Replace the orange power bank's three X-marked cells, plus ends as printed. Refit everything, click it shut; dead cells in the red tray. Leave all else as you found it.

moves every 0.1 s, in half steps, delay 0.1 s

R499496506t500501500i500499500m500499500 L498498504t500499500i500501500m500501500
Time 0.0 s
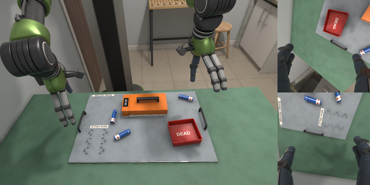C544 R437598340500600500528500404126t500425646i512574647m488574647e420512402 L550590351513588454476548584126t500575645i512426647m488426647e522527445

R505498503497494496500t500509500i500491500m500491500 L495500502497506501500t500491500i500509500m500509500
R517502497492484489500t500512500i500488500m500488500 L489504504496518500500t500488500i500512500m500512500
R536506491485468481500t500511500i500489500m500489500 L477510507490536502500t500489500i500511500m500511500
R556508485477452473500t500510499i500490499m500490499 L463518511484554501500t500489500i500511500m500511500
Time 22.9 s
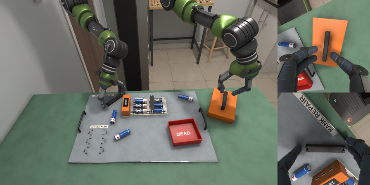C544 R462637383500600500563501578101t500440645i512558647m488560647e423552460 L585618368487599506589515457027t500523646i512478646m488478646e537551449

R504462501
R519446497500494500500
R542442490500484500500
R582452478500472500500
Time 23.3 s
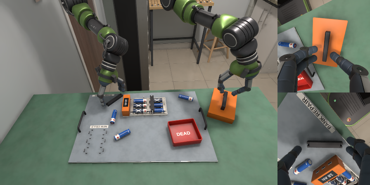C544 R465630382500600499562501579101t500440645i512558647m488558646e423552460 L585618368487599506589515457027t500523646i512478646m488478646e537551449

R618468465500460500500
R642482457500452500500
R650488456500448498500
R641492460500450498500
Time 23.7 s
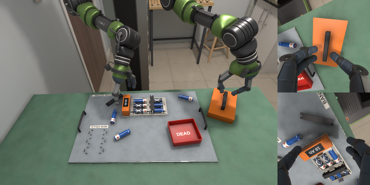C544 R485625376499600499540501591101t500440645i512558647m488558646e434550449 L585618368487599506589515457027t500523646i512478646m488478646e537551449

R624492466500456498500
R593494475500468498500
R561494483500478498500
R531496493500488498500
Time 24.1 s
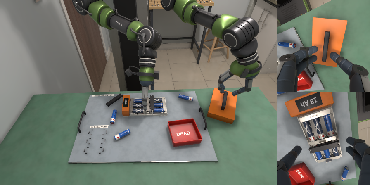C544 R507624369500600500516500599101t500440645i512558647m488558646e446546441 L585619368487599506589515457027t500523646i512478646m488478646e537551449

hold
hold
hold
R498502502
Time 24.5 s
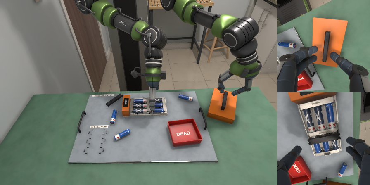C544 R509624369500600500513500599101t500440645i512558647m488558646e447546440 L585618368487599506589515457027t500523646i512478646m488478646e537551449

R498516502
R498530500
R498540500
R498540500498498500500
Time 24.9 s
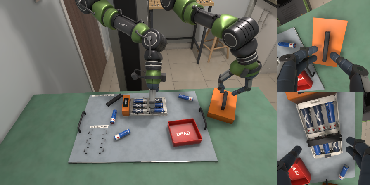C544 R509627369500600500513500599101t500440645i512558647m488558646e448545440 L585619368487599506589515457027t500523646i512478646m488478646e537551449

R498528502
R497514504
hold
hold
